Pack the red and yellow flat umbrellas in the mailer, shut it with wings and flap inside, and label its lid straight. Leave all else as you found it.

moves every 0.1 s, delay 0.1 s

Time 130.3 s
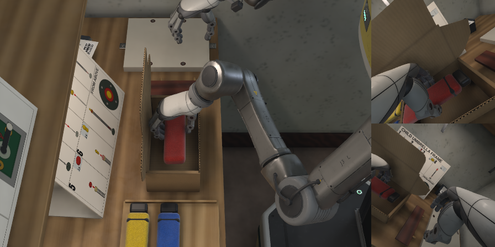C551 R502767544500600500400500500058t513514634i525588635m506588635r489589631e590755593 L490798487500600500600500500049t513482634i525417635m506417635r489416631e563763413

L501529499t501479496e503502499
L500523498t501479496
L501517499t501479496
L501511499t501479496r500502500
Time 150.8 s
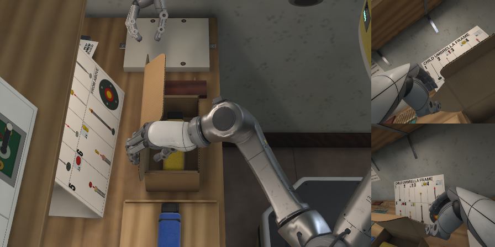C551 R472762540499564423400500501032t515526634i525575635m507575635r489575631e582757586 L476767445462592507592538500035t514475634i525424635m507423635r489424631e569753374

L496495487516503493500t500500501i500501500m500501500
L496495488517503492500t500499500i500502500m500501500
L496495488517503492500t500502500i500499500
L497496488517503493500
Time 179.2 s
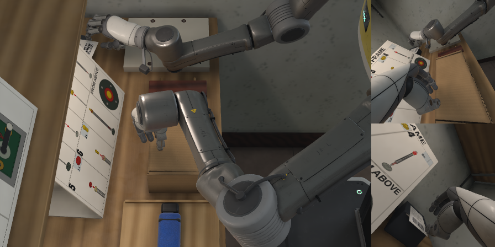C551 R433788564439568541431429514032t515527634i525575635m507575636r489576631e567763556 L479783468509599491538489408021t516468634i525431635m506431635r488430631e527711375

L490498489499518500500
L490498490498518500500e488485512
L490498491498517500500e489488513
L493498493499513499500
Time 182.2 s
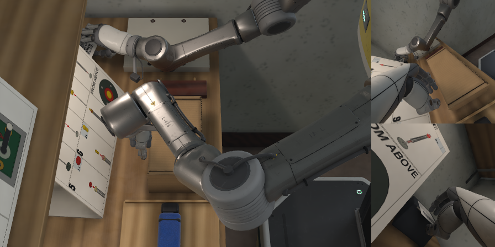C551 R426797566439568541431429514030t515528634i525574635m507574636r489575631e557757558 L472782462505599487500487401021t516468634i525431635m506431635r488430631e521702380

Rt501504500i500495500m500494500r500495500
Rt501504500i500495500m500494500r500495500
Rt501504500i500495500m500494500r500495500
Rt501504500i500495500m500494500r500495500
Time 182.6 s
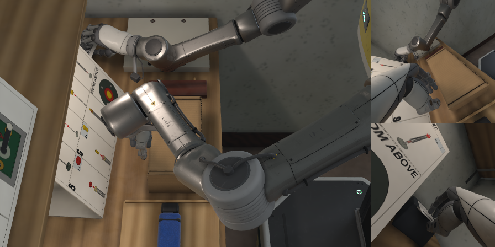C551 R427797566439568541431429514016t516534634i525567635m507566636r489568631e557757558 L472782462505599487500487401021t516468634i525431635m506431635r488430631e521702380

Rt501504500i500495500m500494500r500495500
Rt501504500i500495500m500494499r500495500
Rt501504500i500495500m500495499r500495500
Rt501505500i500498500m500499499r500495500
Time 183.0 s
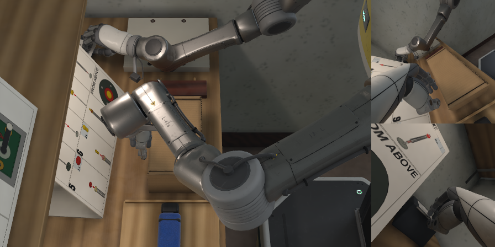C551 R427797566439568541431429514005t517538635i525561636m507558636r489561631e557757558 L472782462505599487500487401021t516468634i525431635m506431635r488430631e521702380

Rt501506500i500500499r500495500
Rt500504499i499496499m499497499r500493500
Rt501508497i499492498m499495499r500495500
Rt501511496i498490497m499494498
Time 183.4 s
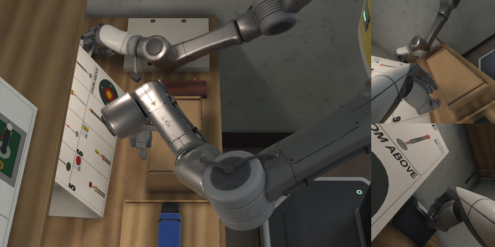C551 R427797566439568541431429514003t517540635i525561636m507559636r489555632e558757558 L472782462505599487500487401021t516468634i525431635m506431635r488430631e521702380

Rt501511496i499492497
R501500500t500510496r500498499
R502497500t500509496
R504492499t500508497
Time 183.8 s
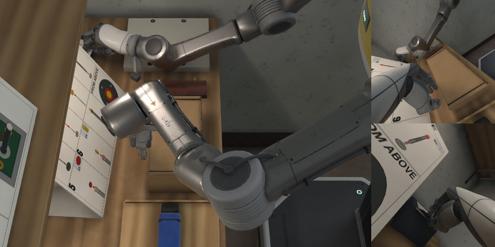C551 R426797566439568541431429514000t517542634i525559636m506557636r489553632e557757558 L472782462505599487500487401021t516468634i525431635m506431635r488430631e521702380

R507485498t500508497
R510477497t499508497r500498499
R510471498t499508498
R509468498t499507498
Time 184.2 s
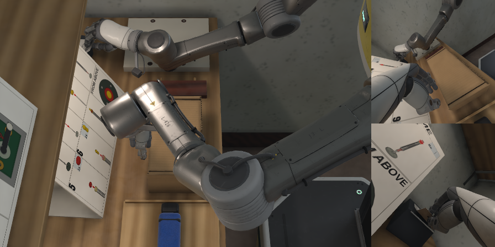C551 R428791565439568541431429514000t517543633i525557635m506555635r489551631e562760557 L472782462505599487500487401021t516468634i525431635m506431635r488430631e521702380

R509467498t499507498
R508470498t499507497m500496498e505501501
R506478499t499507497e501498507
R504487500t498506499i499496499m500497499r500501500e499498506
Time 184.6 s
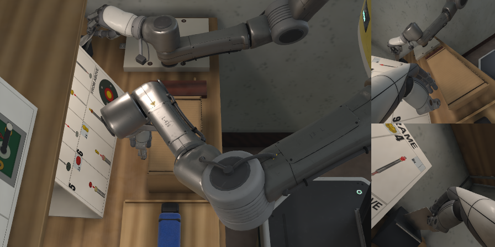C551 R432778564439568541430430514000t517544633i525557635m506556635r489550630e567763556 L472782461505599487500487401021t516468634i525431635m506431635r488430631e521702380

R502494500t498504499i499497499m500498499
Rt498504499
R501498499t498504499
Rt498504499r500501500
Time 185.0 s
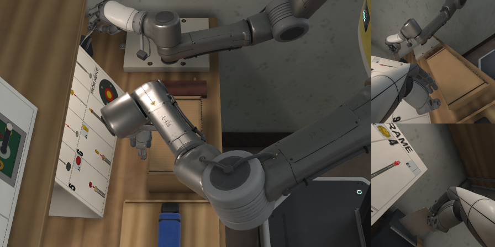C551 R433775564439568541431429514000t517543634i525557635m506556635r489551630e567762557 L472782462505599487500487401021t516468634i525431635m506431635r488430631e521702380

R506498498500499501500t497504499
R514497496500498501500t497505498m500497499 L501499501
R526496492500497501500t497505498 L502499502500501500500
R539495486500495501500t497506498i499496499 L502499503
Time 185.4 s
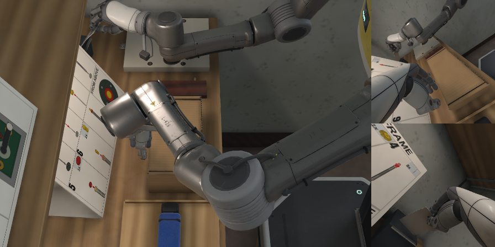C551 R436774563438568540431429513000t517543634i525557635m506555635r489552630e573765558 L472782462505599487500487401021t516468634i525431635m506431635r488430631e521702380

R547495483501494502500t497506498r500501500
R550494483501493502500t497507497i499495498e546511509 L501498501
R551494482500493502500t497508497m500497498e546508510
R550494481500493502500t497509497e546506507
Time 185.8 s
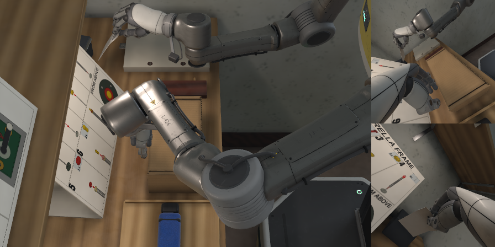C551 R456772556433566534432427506000t517543634i524556635m506555635r489553630e593770561 L472782462505599487499487401021t516468634i525431635m506431635r488430631e521702381

R545495476500494502500t497509497e540504499
R537497468500496501500t497509497e531504490
R530498459500498501500t496508497e520504484
R524498452t496508497e508503488
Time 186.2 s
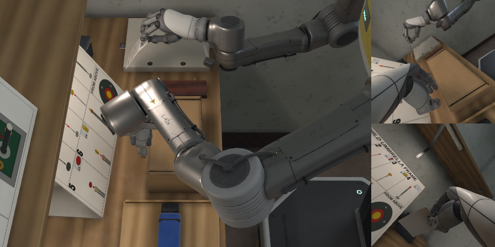C551 R474770544429565529433426501000t517543633i524556635m506555635r489553630e608772558 L472782463505599487499487401021t516468634i525431635m506431635r488430631e521702381

R520498450t496508497e498501494
R519499450t496508497e494501494
R520499450t496508497e490501493
R520499449t496508497e487501493
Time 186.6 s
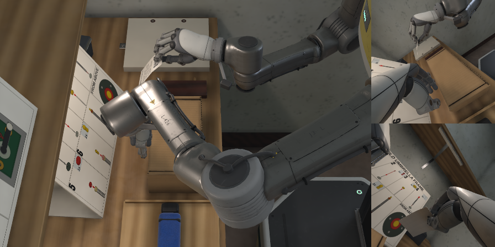C551 R483770523429564529433425501000t517543633i524556635m506555635r489553630e607772555 L472782463505599487499487401021t516468634i525431635m506431635r488430631e520702381

R520498449t495508497e480500494
R520499449t495508497e474499495
R519500451t495508497e476500488
R519500453t496508497e488502475
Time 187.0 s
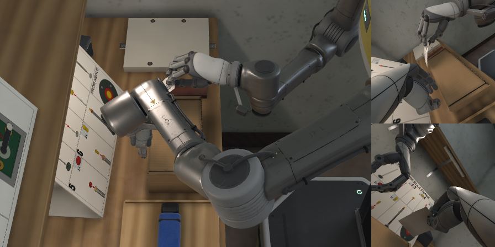C551 R491770501429564529434425501000t517543633i524556635m506555635r489553630e599772551 L472782462505599487499487401021t516468634i525431635m506431635r488430631e520702381

R516504460t496508497e497502472
R512510472t496508497
R507516486t496508497
R503520495t496508498 L501500501
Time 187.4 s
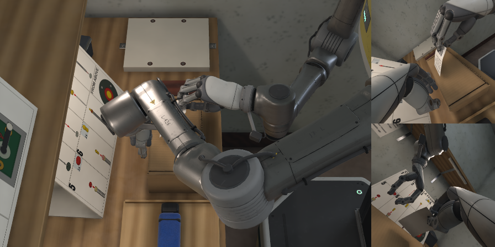C551 R497772487429564529434425501000t517543633i524556635m506555635r489553630e598773543 L472782462505599487499487401021t516468634i525431635m506431635r488430631e520702381

R500520500t496508498
R500515502t501507498i500496499m500497499r500501500
R501508501t500506498
Rt500506498
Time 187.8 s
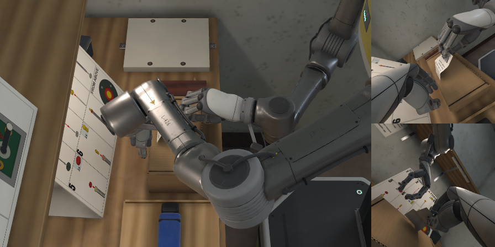C551 R497780485429564529433425501000t517543634i524556635m507555635r489553630e599773543 L472782462505599487499487401021t516468634i525431635m506431635r488430631e521702381

Rt500506498
hold
hold
hold
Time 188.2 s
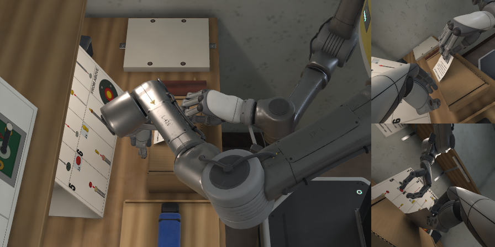C551 R497781485429564529433426501000t517543634i525556635m507555635r489554630e599773543 L472782462505599487499487401021t516468634i525431635m506431635r488430631e521702381

hold
R500500501 L501499502
hold
hold
R501499501
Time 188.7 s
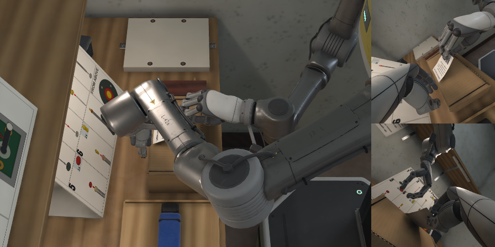C551 R497781485429564529433426501000t517543634i525556635m507555635r489554630e599773543 L472782463505599487499487401021t516468634i525431635m506431635r488430631e520702381

hold
hold
R501499501500499500500
R501500502
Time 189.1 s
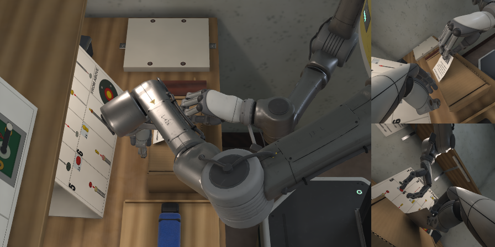C551 R497781485429564529433426501000t517543634i525556635m507555635r489554630e599773543 L472782463505599487499487401021t516468634i525431635m506431635r488430631e520702381

R502502502500499498500
R503506501500499496500
R504510500500499494500
R505513500500500492500
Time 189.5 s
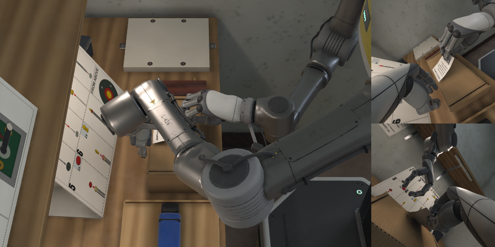C551 R498783486431567528430428500000t517543634i525556635m507555635r489554630e600773544 L472782463505599487499487401021t516468634i525431635m506431635r488430631e520702381

R504514501500500489500 L501499501
R504514501500500488500 L503499504
R503511500500500490500t501507498i499496498r500501500 L509503513
R502506500499500493500t502508497i499495498 L517507523
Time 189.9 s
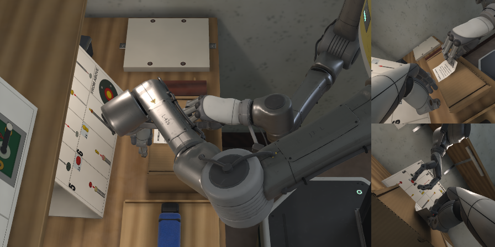C551 R499790486444578528419441499000t517543634i525556635m507555635r489554630e603773541 L473783465505599487499487401021t516468634i525431635m506431635r488430631e520703382

R501502501t502507498i499496499 L524510532
R501500501500500499500 L527512537
Ri499496498 L523514532
R501500501 L516514521
